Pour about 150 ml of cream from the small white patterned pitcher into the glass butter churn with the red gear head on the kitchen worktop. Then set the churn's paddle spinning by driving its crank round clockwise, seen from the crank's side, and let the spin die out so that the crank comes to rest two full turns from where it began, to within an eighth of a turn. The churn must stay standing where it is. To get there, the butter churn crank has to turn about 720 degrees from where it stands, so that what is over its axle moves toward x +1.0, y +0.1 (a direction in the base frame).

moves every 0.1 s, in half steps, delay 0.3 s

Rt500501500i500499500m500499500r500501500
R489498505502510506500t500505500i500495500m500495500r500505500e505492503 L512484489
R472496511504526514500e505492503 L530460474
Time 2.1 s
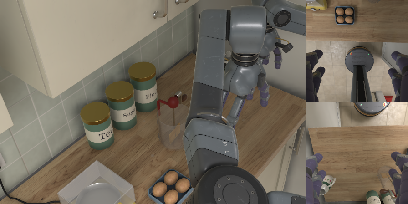C541 R576704505500600500434500425151t522413676i522587676m478587676r478413676e675681495 L547678432500600500566500575151t522588676i522412676m478412676r478588676e521627330

R463492516504538522500t500503501i500496501m500496501r500504501 L542442462
R457492517505544526500t500510503i500484504m500484504r500516504 L549438458
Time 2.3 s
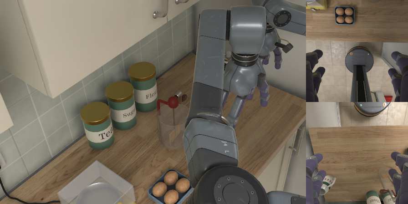C541 R575704505499600500433500425151t522413676i522586676m478586676r478414676e675681495 L547678432500600500566500575151t522588676i522412676m478412676r478588676e521627330

R454492520505546526500t500502501i500496501m500496501r500504501 L551436458
R452492523505546526500t500507501i500488502m500488502r500512502 L547438459
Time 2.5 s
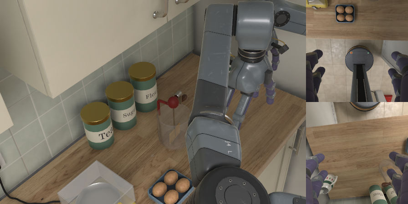C541 R571704507493600502425496434146t522417676i522582676m478582676r478418676e675680496 L551673428500600500566500575151t522588676i522412676m478412676r478588676e522626328

R457494526503546528500t500495498i500508497m500508497r500492497 L540444463
R463492526501544529500 L535452468
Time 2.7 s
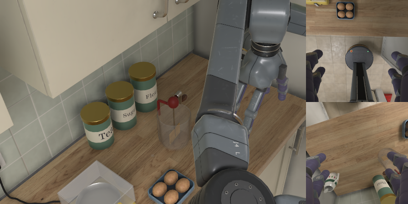C541 R566703509484599505415490448133t522422678i522575679m478575679r478425679e675681495 L556665424500600501566500575151t522588676i522412676m478412676r478588676e522624326

R468490527499544527500 L524470479
R468492529497546528500i500504499m500504499r500496499 L511488493
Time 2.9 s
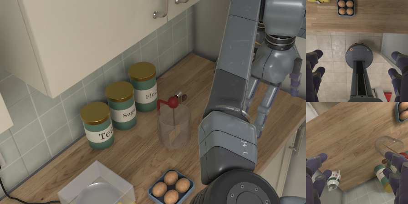C541 R560702512476597510409482464129t522424678i522572679m478572679r478428679e674682495 L561659419500600501566500575151t522588676i522412676m478412676r478588676e523621324

R469492531497546528500
R473494530495544528500
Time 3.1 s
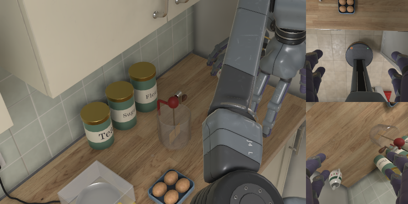C541 R556701515468594515406472480141t522419677i522579677m478579677r478421677e675684494 L565654416500600501566500575151t522588676i522412676m478412676r478588676e524620323

R477494531495544528500 L498500501
R484492533493544529500
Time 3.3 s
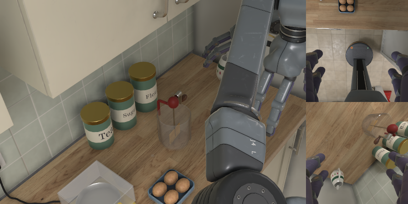C541 R553700519462590519408462497144t522418676i522581676m478581676r478419676e675686494 L566653416500600500566500575151t522588676i522412676m478412676r478588676e524619323

R486492535493542529500
R489496536493542529500
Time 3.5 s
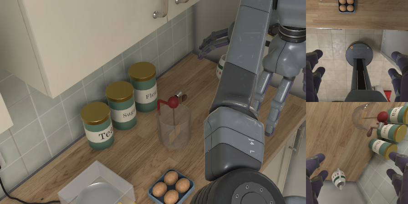C541 R549699522457587524413453514145t522418676i522582676m478582676r478418676e675688493 L565653416500600500566500575151t522588676i522412676m478412676r478588676e524619323

R491498537491544529500
R493502537491544529500
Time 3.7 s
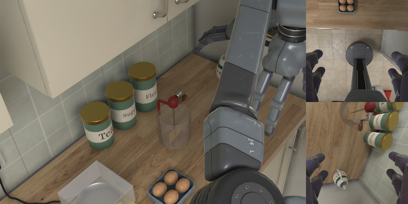C541 R547698526452583529422444530145t522418676i522582676m478582676r478418676e675691492 L565653416500600500566500575151t522588676i522412676m478412676r478588676e524619323

R495504538491542529500e505522488
R502506539489542530500e505522488 Le503494497
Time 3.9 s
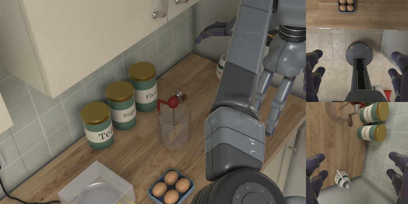C541 R546697531448578535435438544145t522418676i522582676m478582676r478418676e675693490 L566653416500600500566500575151t522588676i522412676m478412676r478588676e524619323

R506506540489542530500e502526485
R506508540489542528500e497528482
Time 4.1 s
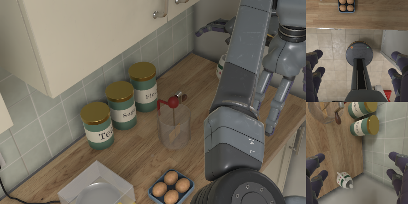C541 R545698535447574541451433556145t522418676i522582676m478582676r478418676e675696489 L565653416500600500566500575151t522588676i522412676m478412676r478588676e524619323

R508512539489542528500e497528480
R512516540489544530500e499530480
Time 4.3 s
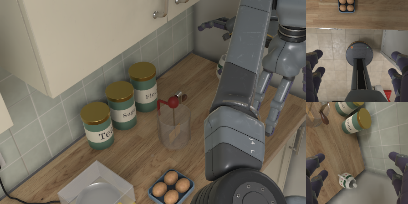C541 R546698540445570546468432566145t522418676i522582676m478582676r478418676e676698488 L565653416500600500566500575151t522588676i522412676m478412676r478588676e524618323

R514522538489544530500
R516522539491542529500
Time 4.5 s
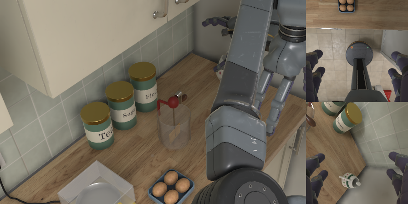C541 R546699545446566552487433573145t522418676i522582676m478582676r478418676e676701486 L566653416500600500566500575151t522588676i522412676m478412676r478588676e524618323

R518526537491542529500
R522532536491542529500
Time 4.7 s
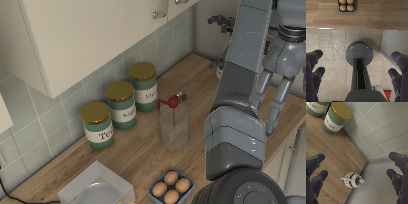C541 R548701549448563558508436576145t522418676i522582676m478582676r478418676e675705483 L565653416500600500566500575151t522588676i522412676m478412676r478588676e524618323

R523536533491542529500
R525538533491542529500
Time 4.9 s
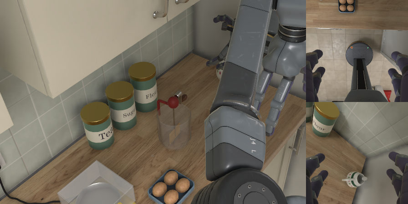C541 R550703554451560563527441576145t522418676i522582676m478582676r478418676e675708481 L565653416500600500566500575151t522588676i522412676m478412676r478588676e524618323

R528544528491544529500e492528469
R529552524493544531500
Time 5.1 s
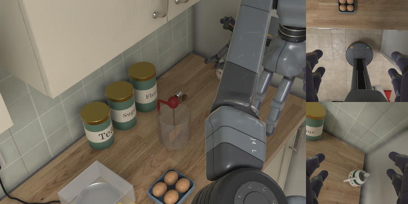C541 R553707558455557569545448573145t522418676i522582676m478582676r478418676e674712477 L565653416500600500566500575151t522588676i522412676m478412676r478588676e524618323

R528556522493542531500
R529562515493542531500
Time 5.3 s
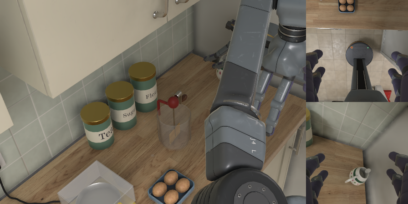C541 R556711562460555573562457566145t522418676i522582676m478582676r478418676e672716474 L565653416500600500566500575151t522588676i522412676m478412676r478588676e524618323

R527570509495542530500e488528460
R525580500495542530500e487528458
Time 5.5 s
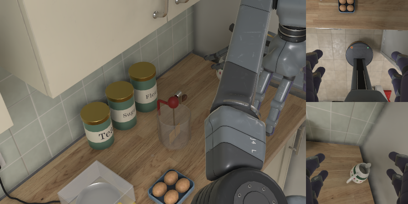C541 R559717565466553578577468555145t522418676i522582676m478582676r478418676e672719470 L565653416500600500566500575151t522588676i522412676m478412676r478588676e524618323

R523578494497538528500e488526460
R520572491498532523500e489520464
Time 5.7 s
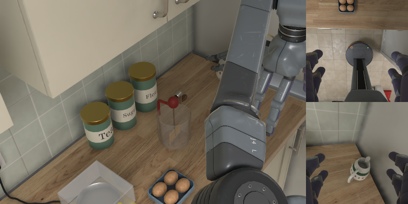C541 R562724566473552581588479543145t522418676i522582676m478582676r478418676e670722465 L565653416500600500566500575151t522588676i522412676m478412676r478588676e524618323

R513548493498522517500e492512475
hold
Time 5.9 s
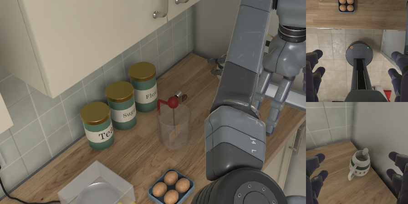C541 R565734566480551584595490529145t522418676i522582676m478582676r478418676e669725461 L565653416500600500566500575151t522588676i522412676m478412676r478588676e524618323

hold
R500498500
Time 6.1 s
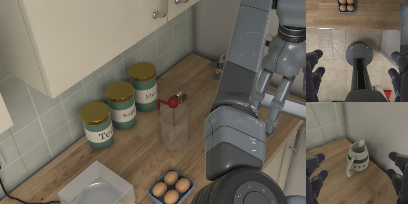C541 R568741565485550585598498518145t522418676i522582676m478582676r478418676e668728457 L565653416500600500566500575151t522588676i522412676m478412676r478588676e524618323

Rt500502500
R500508508t500510500i500491500m500491500r500509500
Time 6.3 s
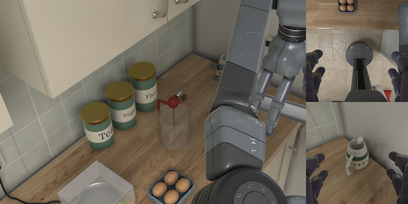C541 R568742565486550586599500516145t522418676i522582676m478582676r478418676e667728455 L565653416500600500566500575151t522588676i522412676m478412676r478588676e524618323

R497522521t500512500i500488500m500488500r500512500
R496532532t500509500i500489500m500489500r500511500
R494538539t500505500i500489500m500489500r500511500
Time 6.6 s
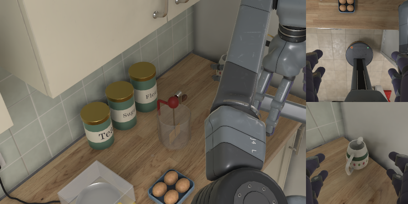C541 R568742565486550585599500516145t522418676i522582676m478582676r478418676e667728455 L565653416500600500566500575151t522588676i522412676m478412676r478588676e524618323

R494542541500500500500t500504500i500496500m500496500r500504500
R495540543t500505500i500496500m500496500r500504500
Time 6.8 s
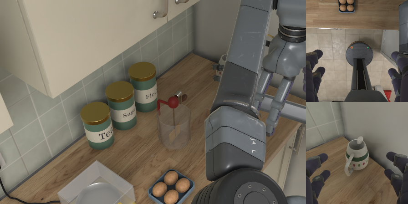C541 R568744567486550586599500516128t522427676i522574676m478574676r478426676e666728456 L565653416500600500566500575151t522588676i522412676m478412676r478588676e524618323

R494538541t500499500
R494532539t500502500i500487500m500487500r500513500
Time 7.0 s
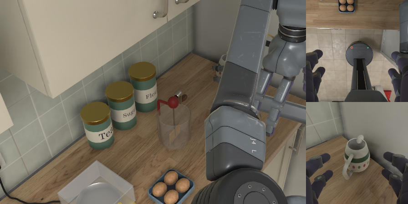C541 R567748572486550586599500516118t522431676i522568676m478568676r478432676e665727457 L565653416500600500566500575151t522588676i522412676m478412676r478588676e524618323

R494528534i500498500m500498500r500502500
R497522528t500504500i500496500m500496500r500504500
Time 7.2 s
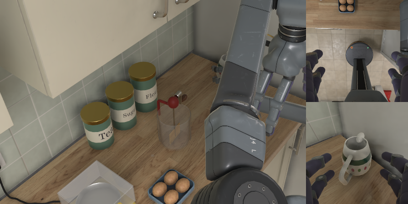C541 R566752575487550586599500515114t522433676i522566676m478566676r478434676e662725459 L565653416500600500566500575151t522588676i522412676m478412676r478588676e524618323

R498512517i500504500m500504500r500496500
hold
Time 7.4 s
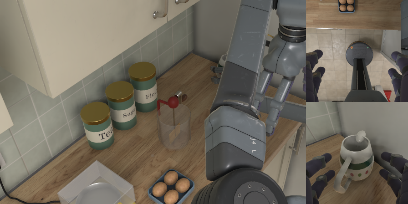C541 R566757581487550586599500515109t522433677i522562676m478562676r478438676e659723460 L565653416500600500566500575151t522588676i522412676m478412676r478588676e524618323

hold
hold
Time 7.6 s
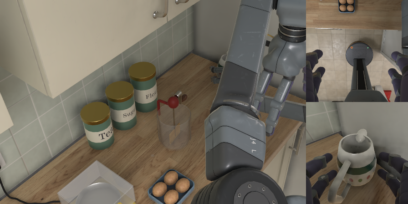C541 R565760585487550586599500515105t522436676i522560676m478560676r478440676e657722462 L565653416500600500566500575151t522588676i522412676m478412676r478588676e524618323

R500500500t500503500
Rt500507500i500496500m500496500r500504500
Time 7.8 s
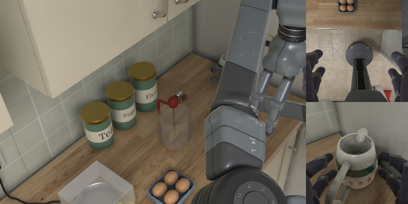C541 R565760585486550586599500516105t522437677i522561676m478561676r478439676e657721462 L565653416500600500566500575151t522588676i522412676m478412676r478588676e524618323

hold
Ri500496500m500496500r500504500
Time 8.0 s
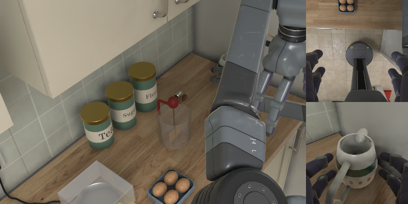C541 R565760585486550586599500516106t522437677i522562676m478562676r478438676e657721462 L565653416500600500566500575151t522588676i522412676m478412676r478588676e524618323

Ri500496500m500496500r500504500
Ri500496500m500496500r500504500
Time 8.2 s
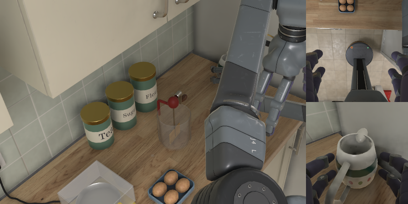C541 R565760585486550586599500516099t522442677i522560676m478560676r478440676e657721462 L565653416500600500566500575151t522588676i522412676m478412676r478588676e524618323

Ri500496500m500496500r500504500
Rt500502500i500496500m500496500r500504500
Rt500503500i500495500m500495500r500505500
Rt500503500i500495500m500495500r500505500
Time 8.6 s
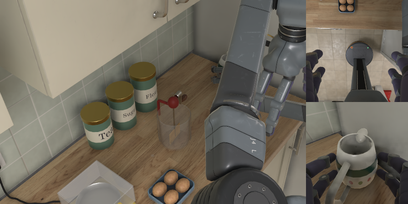C541 R565760585486550586599500516094t522444676i522557676m478557676r478443676e657721462 L565653416500600500566500575151t522588676i522412676m478412676r478588676e524618323

Rt500503500i500495500m500495500r500505500
Rt500504500i500495500m500495500r500505500
Rt500504500i500495500m500495500r500505500
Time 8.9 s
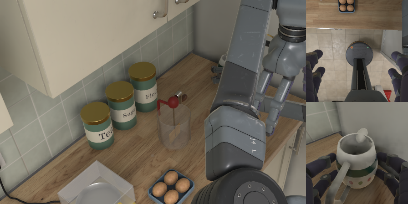C541 R565760585486550586599500516089t522445676i522553676m478553676r478447676e657721462 L565653416500600500566500575151t522588676i522412676m478412676r478588676e524618323

Rt500504500i500500499m500500499r500499500
Rt500505500m500501500r500499500
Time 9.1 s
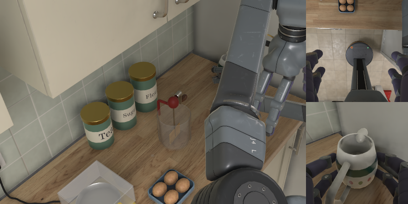C541 R565760585486550586599500516082t522448676i522549676m478549676r478451676e657721462 L565653416500600500566500575151t522588676i522412676m478412676r478588676e524618323

Rt500501500i500499500m500499500r500501500
Rt500508498i500485498m500485498r500514498
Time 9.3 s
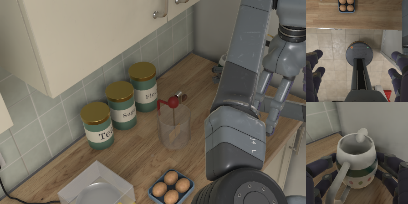C541 R565760585486550586599500516078t522450676i522548676m478548676r478451676e657721462 L565653416500600500566500575151t522588676i522412676m478412676r478588676e524618323

Rt500516496i500472495m500472495r500527495
Rt500522495i500466492m500466492r500533492
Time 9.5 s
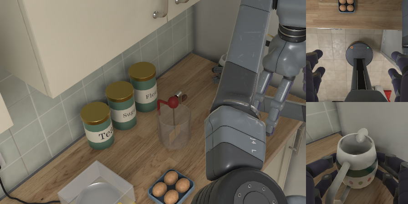C541 R565760585486550586599500516078t522452677i522549676m478549676r478450676e657721462 L565653416500600500566500575151t522588676i522412676m478412676r478588676e524618323

R500482492t500522496m500468493r500532493e509502504
R499458482498500501500i500468493
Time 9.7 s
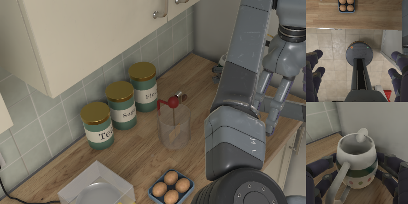C541 R565760585486550586599500516075t522453676i522547676m478547676r478452676e657721462 L565653416500600500566500575151t522588676i522412676m478412676r478588676e524618323

R497444457494496502500
R496446427492494500500
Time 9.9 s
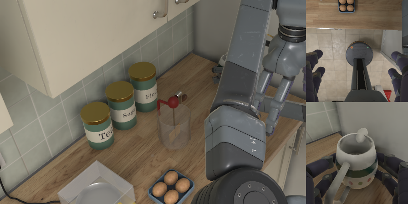C541 R565760585486550585599500516073t522453675i522546675m478546676r478453676e657721462 L565653416500600500566500575151t522588676i522412676m478412676r478588676e524618323

R495460408489492499500
R493470401487492499500e527526468
